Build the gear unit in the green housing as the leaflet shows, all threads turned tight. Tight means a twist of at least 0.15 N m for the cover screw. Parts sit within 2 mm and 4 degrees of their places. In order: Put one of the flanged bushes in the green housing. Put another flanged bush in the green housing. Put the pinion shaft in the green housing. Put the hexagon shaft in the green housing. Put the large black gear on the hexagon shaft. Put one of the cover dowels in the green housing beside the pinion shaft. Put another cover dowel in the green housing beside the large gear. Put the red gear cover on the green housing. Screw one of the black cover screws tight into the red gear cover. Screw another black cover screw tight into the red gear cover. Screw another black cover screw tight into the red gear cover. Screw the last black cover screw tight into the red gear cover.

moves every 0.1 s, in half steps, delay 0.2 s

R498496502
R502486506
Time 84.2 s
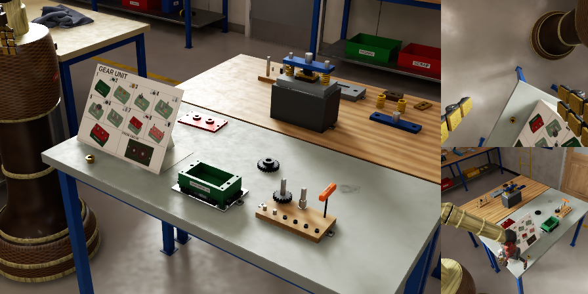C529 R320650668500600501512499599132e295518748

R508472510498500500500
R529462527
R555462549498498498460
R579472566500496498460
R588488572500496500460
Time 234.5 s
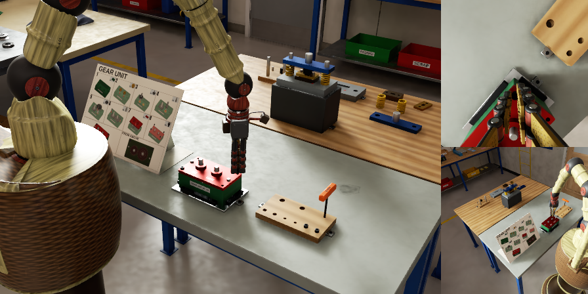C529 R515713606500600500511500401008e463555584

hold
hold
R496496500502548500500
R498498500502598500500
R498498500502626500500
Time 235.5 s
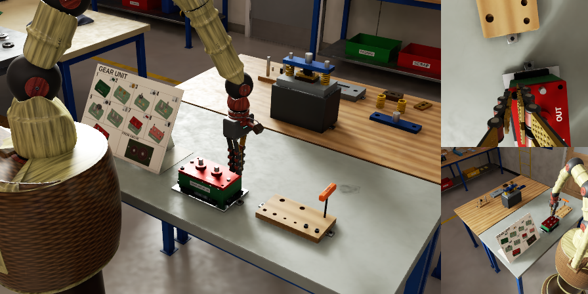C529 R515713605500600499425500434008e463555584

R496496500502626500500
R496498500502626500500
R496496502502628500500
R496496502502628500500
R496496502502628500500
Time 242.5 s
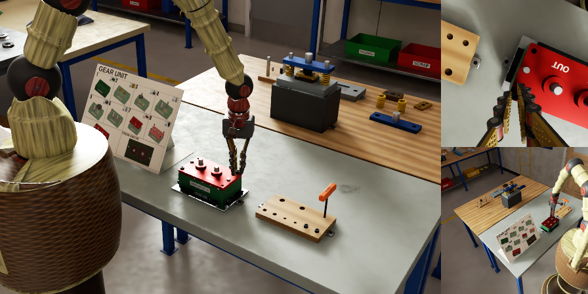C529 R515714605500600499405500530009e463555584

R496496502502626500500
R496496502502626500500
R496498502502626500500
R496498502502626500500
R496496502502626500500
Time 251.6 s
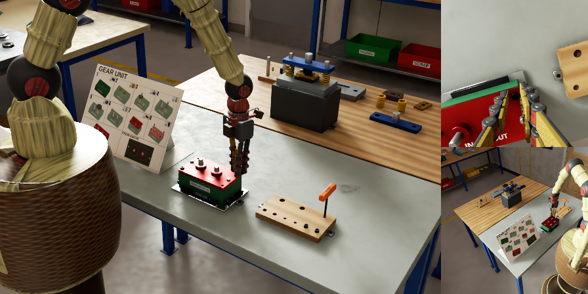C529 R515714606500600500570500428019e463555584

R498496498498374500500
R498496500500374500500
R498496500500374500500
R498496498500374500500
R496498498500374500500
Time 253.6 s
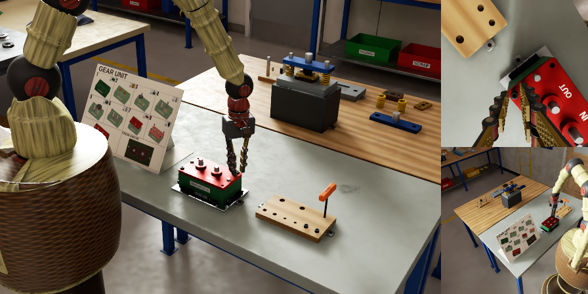C529 R515714606499600500409499459019e463555584

R496498500500374500500
R496496500500382500500
R498496500500422498500
hold
R496496500500494500500
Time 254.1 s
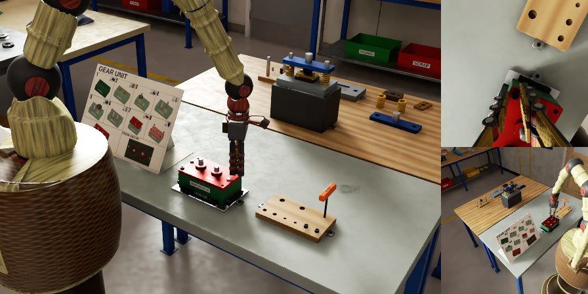C529 R515714606500600500493500400019e463555584

hold
R498496500
hold
hold
R498496500500550500500
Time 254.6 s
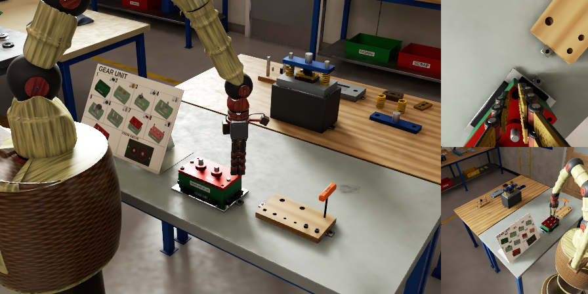C529 R515714606500600500508500400012e463555584

R498496500500598500500
R498496500500624500500
R498496500500624498500
R496496500500626498500
R496496500500626500500
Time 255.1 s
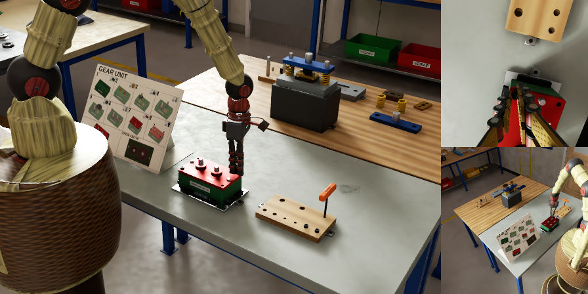C529 R515714606499600500456500410009e463556584

R496496500502626500500
R496496500502626500500
R496496500502626500500
R496496500502626500500
R496496500502626500500
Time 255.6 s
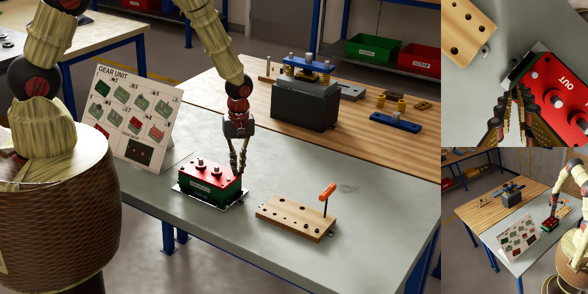C529 R515714605500600500400500498008e463555584

R496496502502626500500
R496496502502626500500
R496496502502626500500
R496496502502626500500
R496496502502626500500
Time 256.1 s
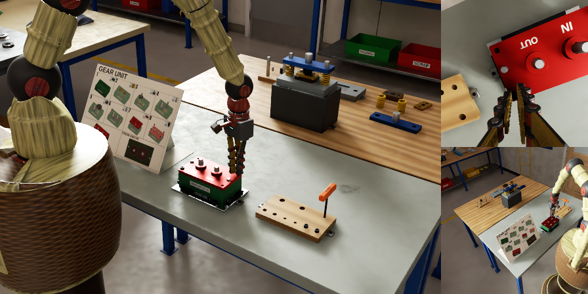C529 R515714605500600499452501588008e463556584

R496496502502626500500
R496496502502626498500
R496496502502626498500
R496496502502626498500
R498496502502626500500
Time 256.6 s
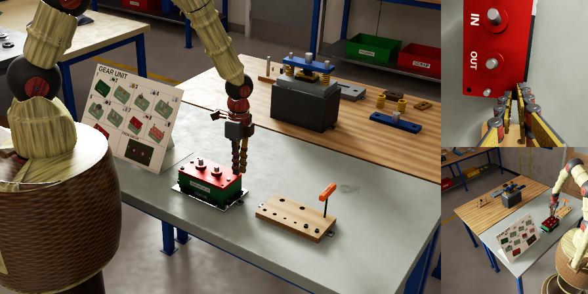C529 R515714605500600499556501583008e463556584

R498496502502626500500
R498496502502626498500
R498496502502626498511
R498496502502626498500
R498496502502618498500
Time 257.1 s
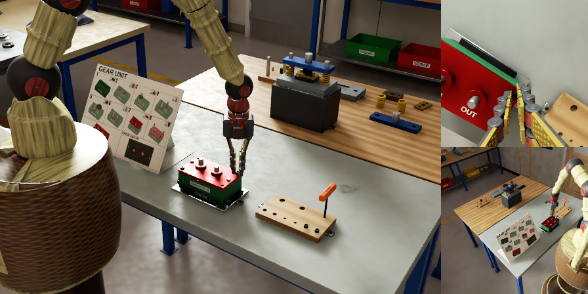C529 R515714605500600499599500489008e463556584

R498496502502578498500
hold
R498496500500506500500
hold
hold
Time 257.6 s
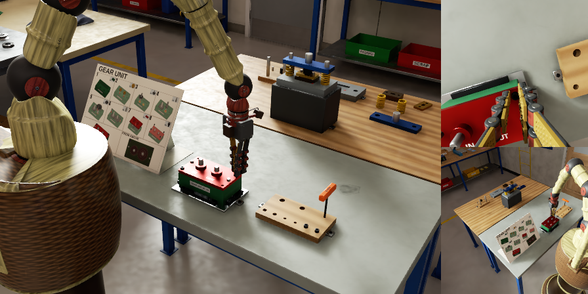C529 R515714606500600500562500422017e463556584

hold
hold
hold
R496494500500452500500
R496492500500402500500
R496492500500376500500
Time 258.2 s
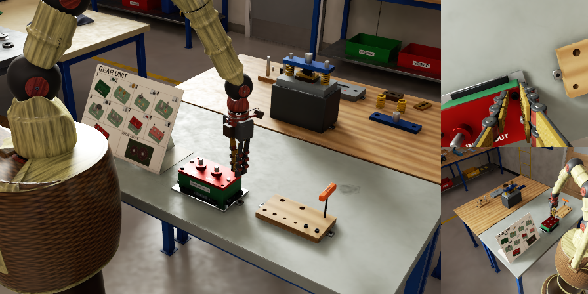C529 R515714606500600500562500422019e463556584

R498496498500374500500
R498496498500374500500
R498496498500374500500
R496496500500374498500
R496498500500374498500
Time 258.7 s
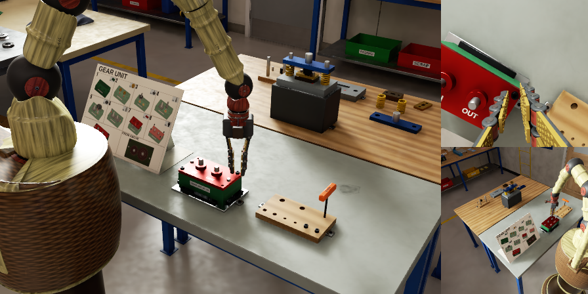C529 R515714605500600500600500507019e463555583

R498496500498374500500
R500496500498374500500
R500496500500374500500
R496498498500374500500
R496496498500374500500
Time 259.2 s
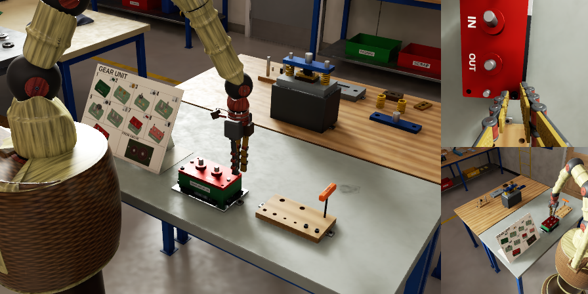C529 R515714606500600500540500592019e463555584

R496496500498374500500
R498496500498374498500
R498496502500374498500
R496496500500374500500
R498496500500374500500
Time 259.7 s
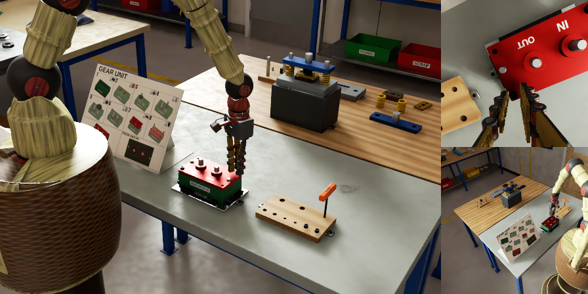C529 R515714605500600500437500578019e463555584

R498498500498374500500
R498498500498374498500
R496496500500374498500
R496496500500374500500
R496498500500374500500
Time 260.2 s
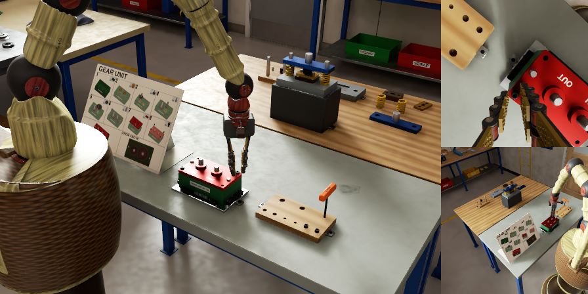C529 R515714606500600500402500480019e463555584

R498500500498374500481
R496500500498374500500
R498496500500382498500
R496496500500422500500
R496496498500468500500
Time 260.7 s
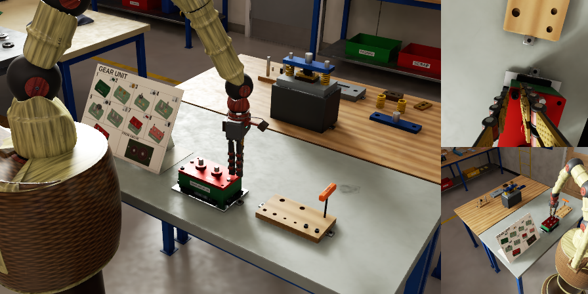C529 R515714606500600499473499404019e463556584

hold
hold
hold
hold
R498496500500548500500
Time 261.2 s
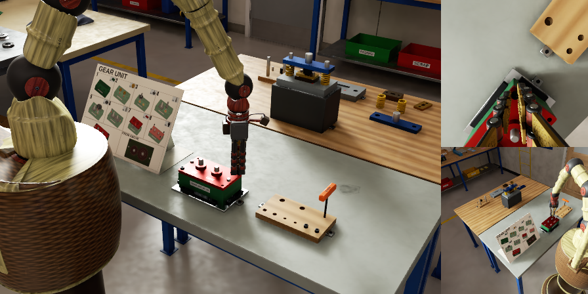C529 R515714606500600500508500400010e463556584

R498496500502596500500
R498496500502624500500
R498496500500624500500
R496496500500624500500
R496496500500624500500
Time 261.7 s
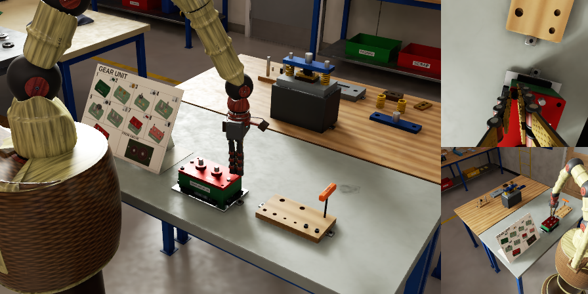C529 R515714606500600500456500410009e463556583

R496496500500626500500
R496496500500626500500
R496496500502624500500
R496496500502624500500
R496496500502624500500
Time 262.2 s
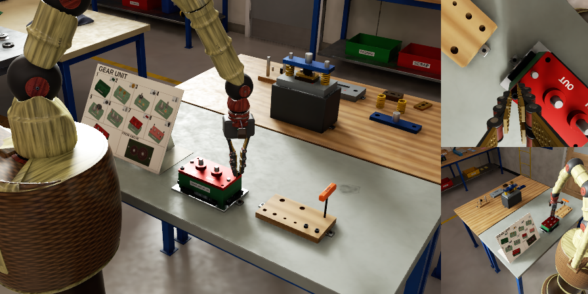C529 R515714605500600499400500497009e463556584

R496496500502626500500
R496496500502626500500
R496496502502624500500
R496496502502624500500
R496496502502624500500
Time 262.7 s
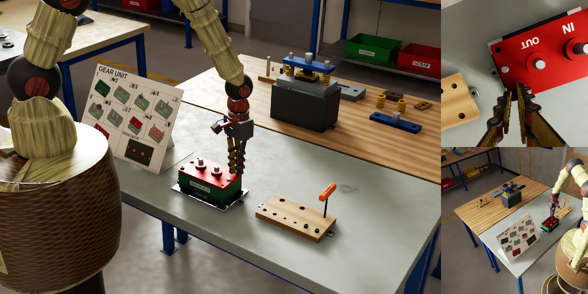C529 R515714605500600500450501587009e463556584

R496496502502626500500
R496496502504626500500
R496496502504624500500
R496496502502624500500
R496496502500626500500
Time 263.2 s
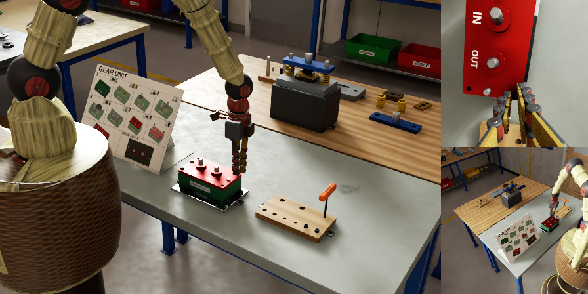C529 R515714605500600499553501585009e463556584

R498496502500626500500
R498496502502626498500
R498496502502628498500
R498496500502628498500
R496496498502620500500
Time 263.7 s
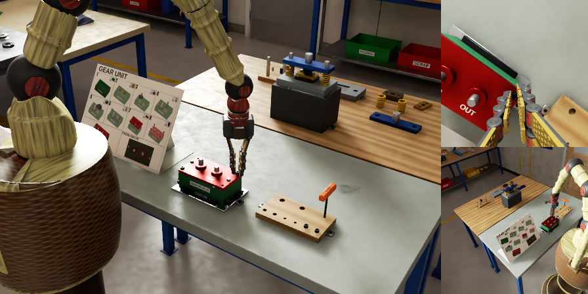C529 R515714606500600500600500494010e463556584

R494496498502584500500
R492496498500544500500
hold
R494496500
hold
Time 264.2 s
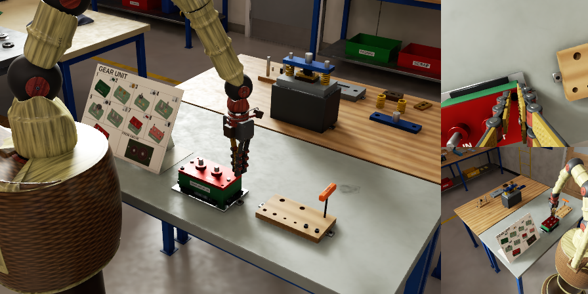C529 R515714606501600501564500423011e463555583

hold
R498496500500502500510
hold
hold
R498496500500500500500
hold
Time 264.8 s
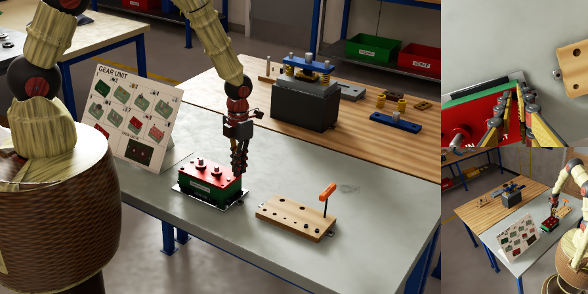C529 R515714606500600500562500422010e463556584

R496496500
hold
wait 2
R498494500500458500500
R498492500500416500500
R498492500500394500500
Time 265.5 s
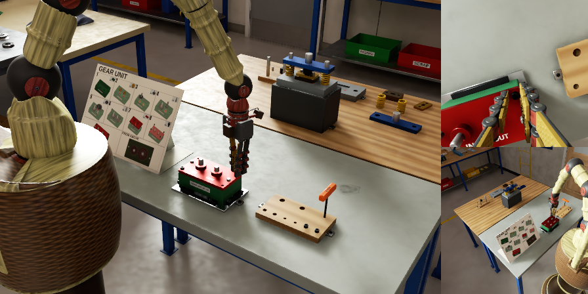C529 R515714606500600500563500423019e463555584

R496496498500392500500
R496496498500392498500
R496496498498390498500
R498496500498390500500
R498496500498392500500
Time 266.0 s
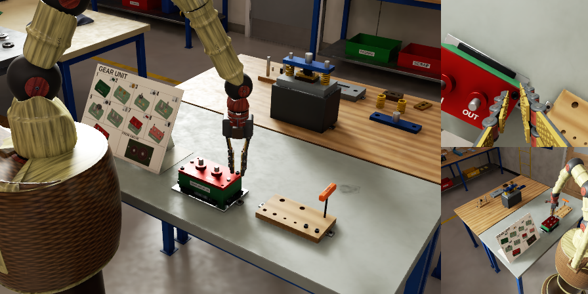C529 R515714605500600500600500503019e463555583

R498500500500392500500
R496502498500398500481
R496500498500430500500
R498496500500472500500
R498496500500530500500
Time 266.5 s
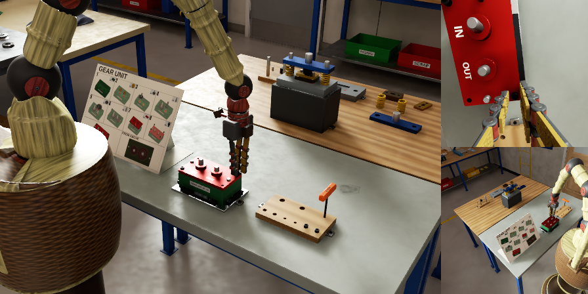C529 R515714605500600500559500581019e463555584

R498496500500578500500
R498496502500604500500
R496496502502608500500
R496496502502608498500
R496496502502608498500
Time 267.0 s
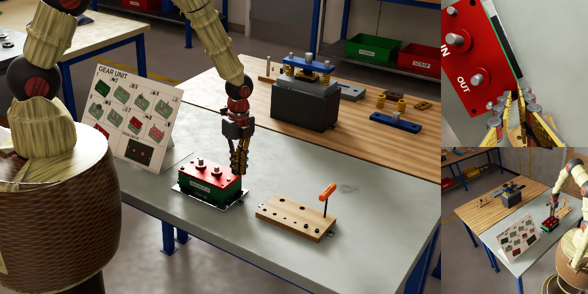C529 R515714605499600500589501546010e463556584

R498496502500608500500
R498496500502610500500
R498496500502610500500
R496496498502604500500
R494496498500572500500
